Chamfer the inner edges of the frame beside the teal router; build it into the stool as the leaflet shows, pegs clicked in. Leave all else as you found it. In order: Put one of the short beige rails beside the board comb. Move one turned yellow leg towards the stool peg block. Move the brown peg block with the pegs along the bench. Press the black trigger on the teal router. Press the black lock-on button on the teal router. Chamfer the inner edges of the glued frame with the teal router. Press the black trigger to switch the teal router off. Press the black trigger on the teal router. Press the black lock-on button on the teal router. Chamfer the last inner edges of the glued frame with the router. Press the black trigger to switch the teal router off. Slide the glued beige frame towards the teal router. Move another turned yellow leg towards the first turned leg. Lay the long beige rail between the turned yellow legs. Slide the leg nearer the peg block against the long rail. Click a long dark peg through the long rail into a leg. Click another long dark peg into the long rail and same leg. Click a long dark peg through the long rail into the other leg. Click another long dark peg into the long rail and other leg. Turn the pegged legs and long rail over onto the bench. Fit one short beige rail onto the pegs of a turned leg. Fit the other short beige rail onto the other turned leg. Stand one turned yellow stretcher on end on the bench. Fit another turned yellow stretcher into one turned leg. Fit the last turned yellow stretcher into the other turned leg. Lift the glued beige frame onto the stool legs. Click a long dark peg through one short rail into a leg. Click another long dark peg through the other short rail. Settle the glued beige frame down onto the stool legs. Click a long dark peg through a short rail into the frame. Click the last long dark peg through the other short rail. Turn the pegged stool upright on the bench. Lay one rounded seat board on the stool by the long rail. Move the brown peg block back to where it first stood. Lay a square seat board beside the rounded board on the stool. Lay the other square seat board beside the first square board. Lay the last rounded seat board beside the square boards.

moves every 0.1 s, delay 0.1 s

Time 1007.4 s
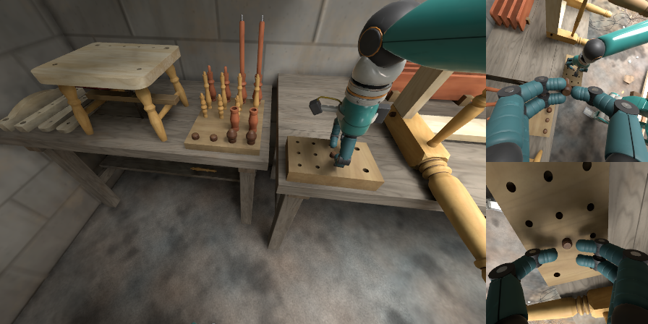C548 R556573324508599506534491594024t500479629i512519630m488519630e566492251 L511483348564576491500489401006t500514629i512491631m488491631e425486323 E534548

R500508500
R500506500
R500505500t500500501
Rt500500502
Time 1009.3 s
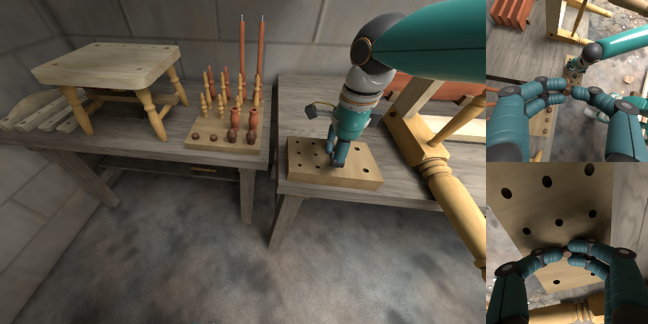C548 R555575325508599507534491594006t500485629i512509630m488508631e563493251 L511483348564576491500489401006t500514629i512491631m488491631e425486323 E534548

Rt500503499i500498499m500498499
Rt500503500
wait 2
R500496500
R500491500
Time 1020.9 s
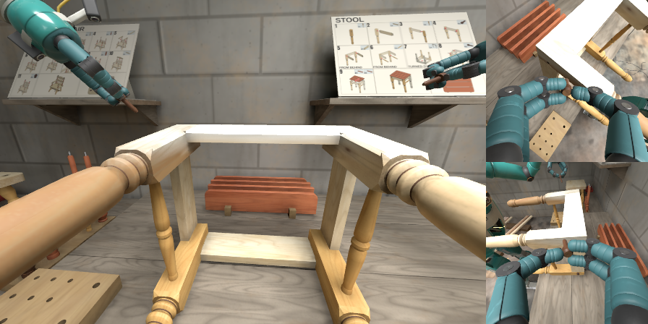C514 R582487340408539500500500600005t500487629i512509631m488508631e609478272 L443496328558576528555489417005t500514629i512491631m488492631e386500260 E500514

hold
hold
hold
hold
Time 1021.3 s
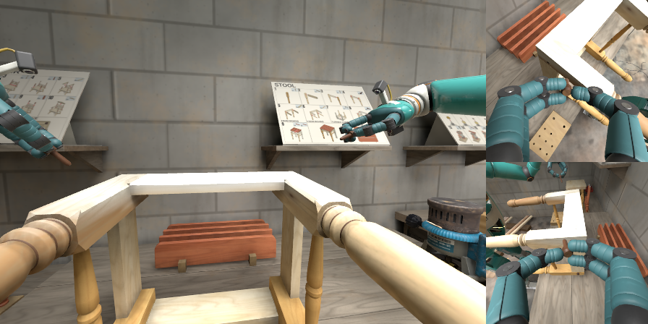C505 R562491351409539485484500599005t500487629i512509631m488508631e601482288 L428500318553576537568489427005t500514629i512491631m488492631e382504241 E491504

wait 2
R500501500 L500501500
R500509501499500500500e500511503 L500508501499500500500e498505500
R499521502498500500500e502530506 L500519502498500500500e494513502
R499529503498500500500e505546507 L499528502498500500500e490521502
R500527502e506549506 L500526501e488523501
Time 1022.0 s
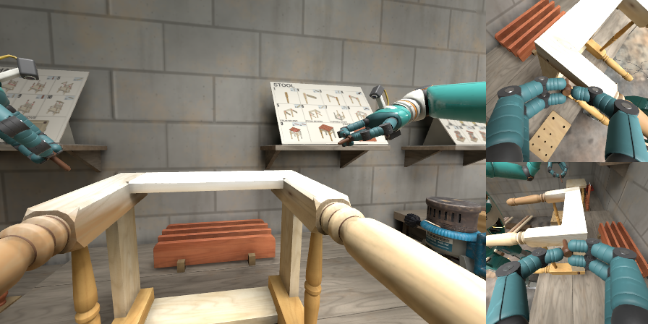C504 R562493352409538484484502599005t500487629i512509631m488508631e600485290 L427503318553577536568487428005t500514629i512491631m488492631e381504241 E491504

R500521500e506545505 L500521499m500502499e489521500
R500515498501500500500e504538505 L500515498e490517501
R500512498501500500500e502534505 L500513498501500499500e490515501
R500507499502500501500e501529506 L500508499502500499500e491511501
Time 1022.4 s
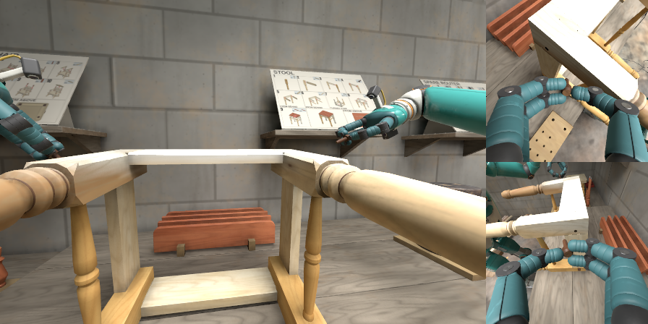C504 R562491353409539484484502599005t500487629i512509631m488508631e603493293 L427501319552577535568487428005t500514629i512491631m488492631e376501243 E491504

R500501499e500519505 L500502499502500500500e492504501
R501496499e499506503 L500496500e496497501
L500497500
R499501500500500500500
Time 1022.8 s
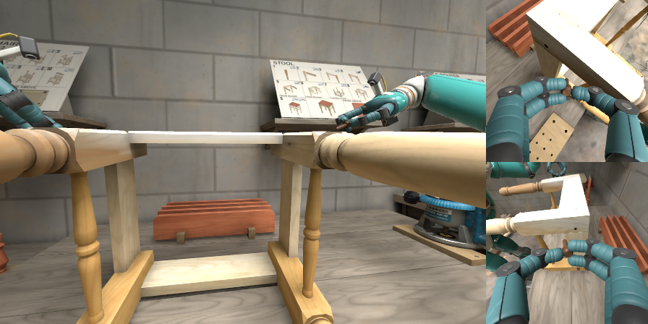C505 R562484354409538485484500599005t500487629i512509631m488508631e603493296 L427493320553576538568489427005t500514629i512491631m488492631e373494244 E491504

hold
hold
R497504501499501502500 L498503504500502496500
R493508501498502504500 L496504509501504490500
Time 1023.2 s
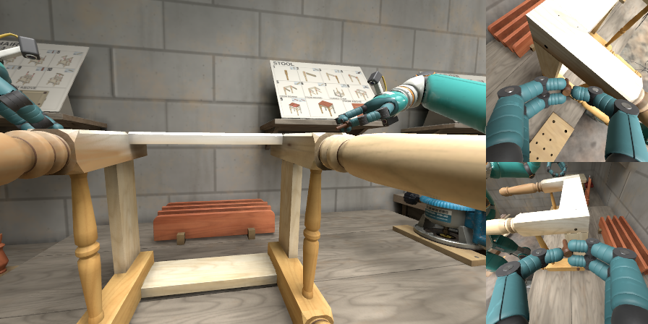C504 R562484354409539485484500599005t500487629i512509631m488508631e603493296 L427494320553576537568489427005t500514629i512491631m488492631e373495244 E491504

R489512502496503505500e504513492 L495506513502506484500
R486515503495505507500e507516490 L493506517502508480500
R485516503495505508500e505519489 L493507519502508478500
R484516502495505508500e502521490 L493507520502508477500
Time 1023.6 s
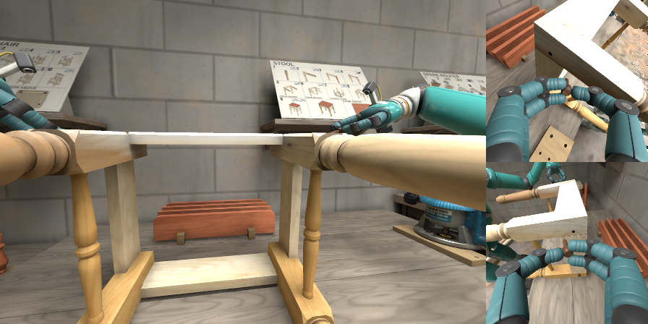C504 R557488355406531488489504599005t500487629i512509631m488508631e604499294 L425495325571562533557476421005t500514629i512491631m488492631e376502245 E491504

R485514502495505508500e498521490 L494507518502508478500
R486514502495505509500 L495506517503509478500
R485514502495505508500 L496508517503508478500
R483516501495505508500 L498510518502508478500
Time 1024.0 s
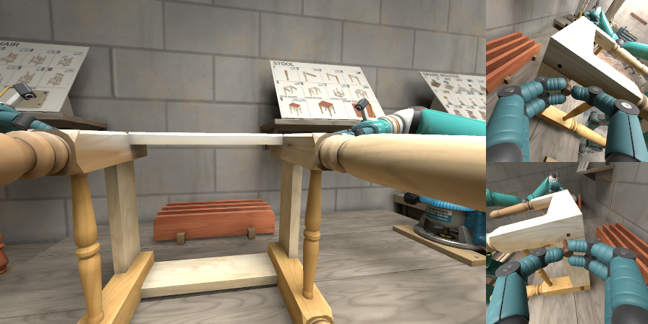C504 R551495356402518493495511599005t500487629i512509631m488508631e603508290 L423498333592532524535463414005t500514629i512491631m488492631e385510253 E491504

R485513501496505507500 L502509513501507482500
R489510500497504505500 L506508507501505487500
R494505498499502503500 L505505502501502493500
R497502499
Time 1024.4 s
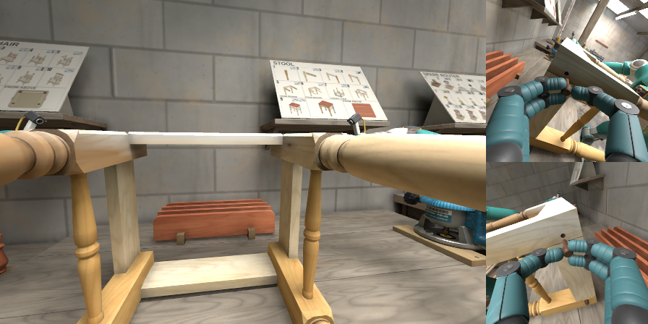C505 R545500357400507499501517599005t500487629i512509631m488508631e601517286 L424501339599504514514458410005t500514629i512491631m488492631e394511262 E491504

R499500500
hold
hold
Lt500497499m500501500
